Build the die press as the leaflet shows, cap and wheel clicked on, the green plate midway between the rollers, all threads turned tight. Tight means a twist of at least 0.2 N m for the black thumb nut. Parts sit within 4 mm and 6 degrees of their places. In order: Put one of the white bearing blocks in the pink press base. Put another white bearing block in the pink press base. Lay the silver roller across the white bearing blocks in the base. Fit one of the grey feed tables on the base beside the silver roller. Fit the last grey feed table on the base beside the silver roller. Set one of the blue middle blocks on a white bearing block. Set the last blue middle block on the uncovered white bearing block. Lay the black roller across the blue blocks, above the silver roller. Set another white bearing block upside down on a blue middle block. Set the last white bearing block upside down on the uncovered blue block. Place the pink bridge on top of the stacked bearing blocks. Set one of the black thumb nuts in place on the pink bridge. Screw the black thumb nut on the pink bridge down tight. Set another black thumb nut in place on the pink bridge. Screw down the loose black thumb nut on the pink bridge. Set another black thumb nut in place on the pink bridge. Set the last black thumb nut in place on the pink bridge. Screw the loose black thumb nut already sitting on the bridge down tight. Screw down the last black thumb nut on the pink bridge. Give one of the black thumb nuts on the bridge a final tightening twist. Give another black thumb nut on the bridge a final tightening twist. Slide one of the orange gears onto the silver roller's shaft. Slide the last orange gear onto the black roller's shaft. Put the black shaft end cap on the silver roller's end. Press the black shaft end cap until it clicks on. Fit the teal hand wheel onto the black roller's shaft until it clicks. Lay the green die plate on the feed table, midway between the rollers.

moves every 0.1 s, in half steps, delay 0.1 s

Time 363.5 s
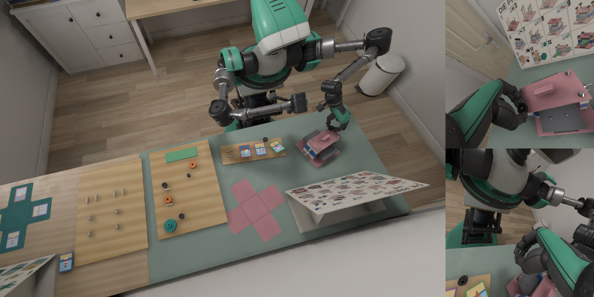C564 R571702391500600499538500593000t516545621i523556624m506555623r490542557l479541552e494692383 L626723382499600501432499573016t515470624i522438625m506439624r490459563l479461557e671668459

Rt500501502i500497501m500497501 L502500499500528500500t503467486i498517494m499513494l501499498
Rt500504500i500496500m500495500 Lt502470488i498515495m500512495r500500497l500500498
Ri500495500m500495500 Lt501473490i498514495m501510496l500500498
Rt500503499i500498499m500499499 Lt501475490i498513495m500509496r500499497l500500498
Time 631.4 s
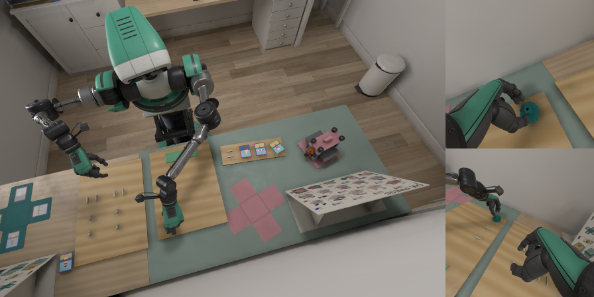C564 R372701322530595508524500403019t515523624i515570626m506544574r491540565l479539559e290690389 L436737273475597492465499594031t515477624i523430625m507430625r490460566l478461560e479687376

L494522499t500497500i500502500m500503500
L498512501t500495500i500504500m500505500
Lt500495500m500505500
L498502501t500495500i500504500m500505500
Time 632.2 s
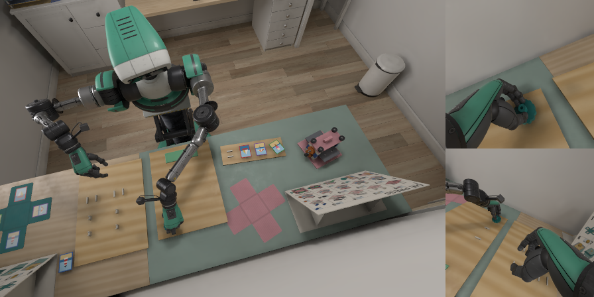C564 R372701322530595508524500403019t515523624i515570626m506544574r491540565l479539559e290690389 L434743273476597491464499593017t515470625i523437625m507438625r490460566l478461560e477691376

Li500504500m500505500
Li500504500m499505500
Li500504500m499505500
Li500505500m500505500
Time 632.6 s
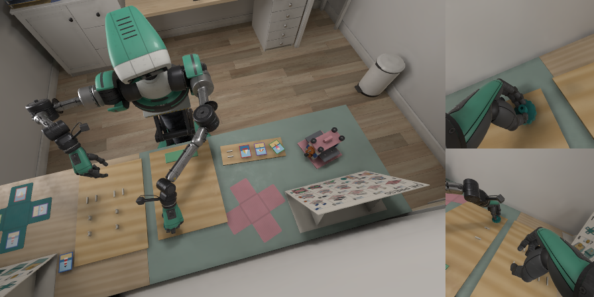C564 R372701322530595508524500403019t515523624i515570626m506544574r491540565l479539559e290690389 L434743273476597491464500593014t515472625i523442625m507443625r490460566l478461560e477691376

L500502500i500505500m500500499
Li500505500m500499500e498496501
Lt500492498i500501499m500502499
Lt501485496i499504497m500506498r500500497l501499498
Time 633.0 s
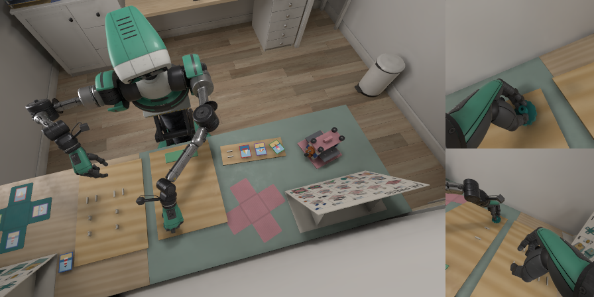C564 R372701322530595508524500403019t515523624i515570626m506544574r491540565l479539559e290690389 L434744273475597491464499593013t515473625i524446626m506445625r490460566l478461560e477690376

Lt502478493i498508496m499510496
Rt500497501i501505501m499500504 Lt502478493i497510496r500500497l501499497
Rt500486502i502516502m499504522 Lm499510496r500500497l501500497
Rt500474501i504527500m498526543 Lr500500497
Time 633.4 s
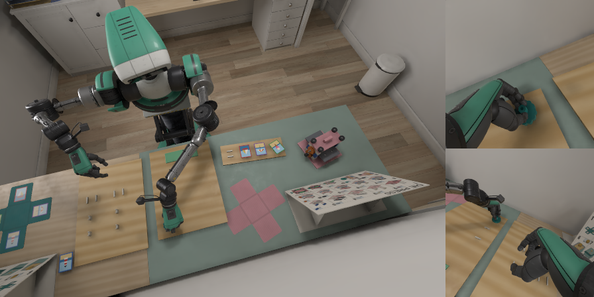C564 R372701322530595508524500403020t515523624i515571626m506543575r491540565l479539559e290690389 L434743273476597491464499593009t515470624i524446625m506446625r490460564l479460557e477690376

Rt500470498i506525499m499551545 Lr500500497l500500498
Rt500477497i506519497m500553528 Lr500500497l500500498
Ri505510497m502539508
Rm502519500 Lr500499497l500499498
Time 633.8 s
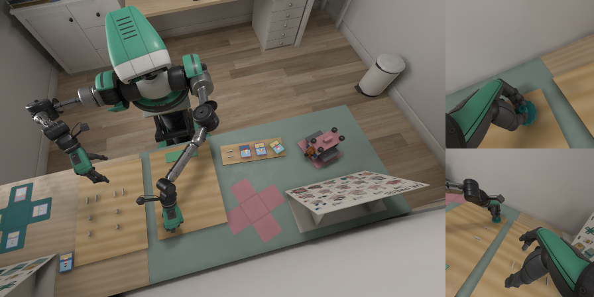C564 R372701322530595508524500403077t515496625i520599626m504578623r491540565l479539559e290690389 L434743273476597491464499593009t515471624i523446625m506446625r490460560l479460555e477690376

hold
Rt500502501i501499500m501496500 L500500500
R504496492501500494500t500508501i500494500m500488500 L500494500r500499499l500499499
R510492483502500489500t500511501i500492499m500488500 L500484500
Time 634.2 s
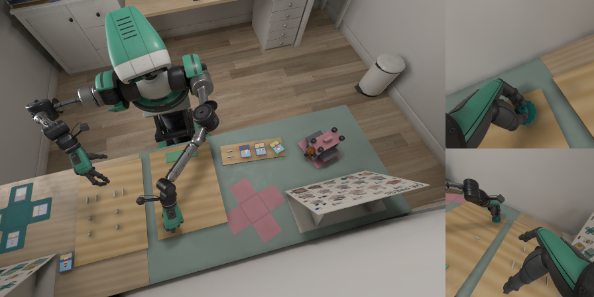C564 R372701322530595508524500403096t515488623i523601626m506605625r491540565l479539559e290690389 L434743273476597491464499593009t515471624i523446625m507446625r490459557l478459552e477690376

R519488469503500480500t500513501m500495500 L500466500t502486496i499507497m499507496r500499499l500499499
R525484457504502472500i500499499m500496500 L500448500500500503500r500499499
R528482450506502468500t500499500m500499500 L500436500497502510500t501486496
R530480446507502465500t500499500i500496501m500494500r499500499l500500499 L500432500495502516500m500506497e523474511
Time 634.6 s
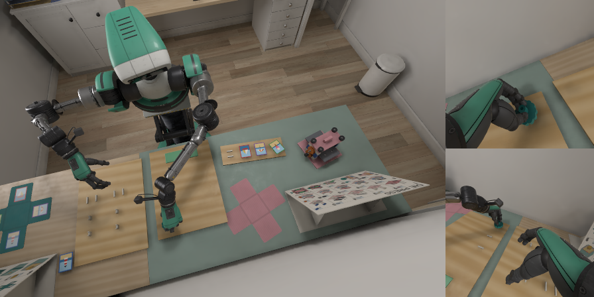C564 R377698316543590510524499403076t515503626i523593625m506594625r491540565l479539559e291690387 L434737273475596491464499593009t516470624i524445625m506447625r490458557l478458551e477687376

R531482445505502464500t500498499i500497500m500499500r499500501l501500500 L502436499492504526500
R532482446505502464500t501500499l500500501 L502438499489506533500
R532482446505502464500t500499499r500500501l500500501 L502444499489506536500t500485496i498508497m499507497r499499499
R533480443505502464500t500502499 L502446499490506537500
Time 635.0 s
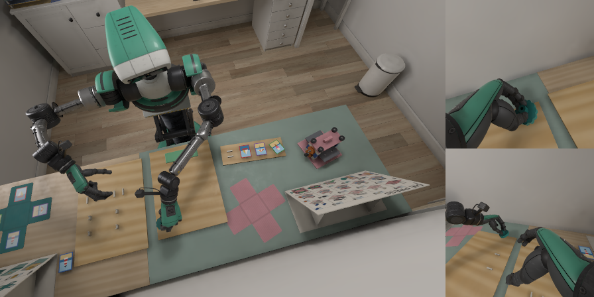C564 R384693304565575514523498403075t515501625i523590625m506591625r490540566l479539560e295690381 L433723272458590487467499595009t516470624i524445625m507447625r490458556l478458551e484684378

R533482443505502464500t500505500i500498500m500497500r500500499l500500499 L499446498489506538500t500484496i498509497m499507496
R532482446505502464500t500501500i500501500m499500500r500501500e523502471 L499446498489504538500t500483495m500508496
R532482446507502462500t500501500m500501500r500501500 L499448498490504537500
R532482446505502464500t500499500r500500501l501500500 L497446500489506538500t500482494i498510496
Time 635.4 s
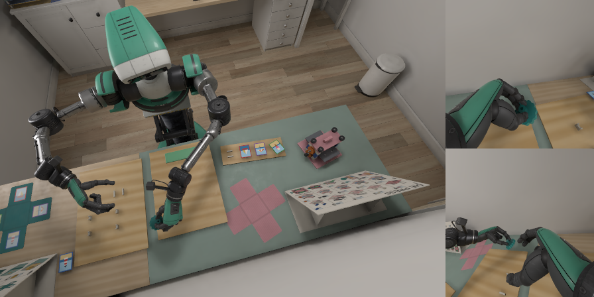C564 R391689293580557516522497402072t515503624i523590625m506590625r490540566l478539560e300691374 L432712272437576482471498596009t516470624i524445625m506447625r489457556l478458551e492687381

R535486447507502465500m500501500 L499448498487506537500t500485496i498508497m499507496
R535484447507502465500 L498448497489506536500e514520505
R535482447505502464500 L496448498490506537500t500486496e508520501
R535482447505502464500 L496448498489506538500t500485496
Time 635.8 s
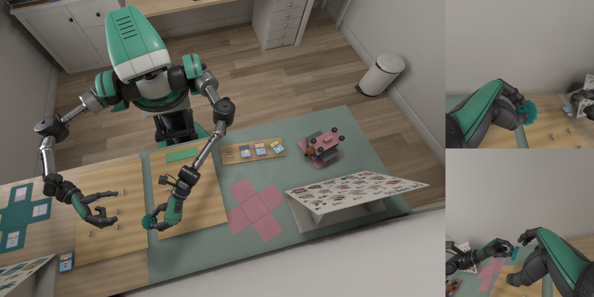C564 R400684280594530518520496402074t515502625i523591625m506591625r490540566l479539559e308694365 L431698271417552480476499597009t516470624i524445625m507446625r489457556l478458551e496691382

R535482449507502465500e554540462 L496446498489504538500t500483495i498509496m499508496
R533486453506502468500e558546467 L496448498489504536500t500485496i498508497m499507497
R524490465505502476500e548536474 L495450496489506536500
R515492479504502485500e533524483 L493456498489506533500t501483495i498508497m500508496
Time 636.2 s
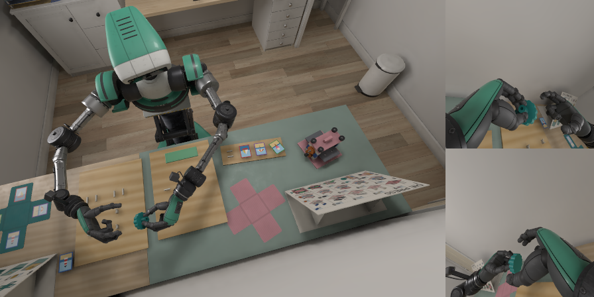C564 R407680269598505518519496402074t515502625i523591625m506591625r490540567l479539559e319702357 L430685271405525480480501598009t515470624i524446625m506447625r489457556l478458551e496697382

R506496491501502492500e514514495 L494468499492504526500t501481494i498510496m500509495
L497474500496502518500t501480494
R501498502 L498486501497500510500
Li497510496
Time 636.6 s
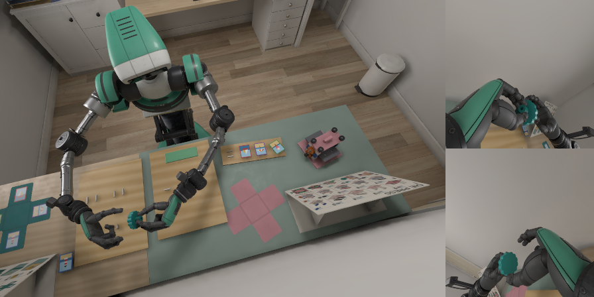C564 R409679266598497518517496402074t515502625i523591625m506591625r490540567l479539559e324706355 L429677270402506482482503598009t515470624i525446625m507446625r489457556l478458551e493702380

Lt500483495i497509497m498509496
Lt500486496i497507497m499507496
hold
hold
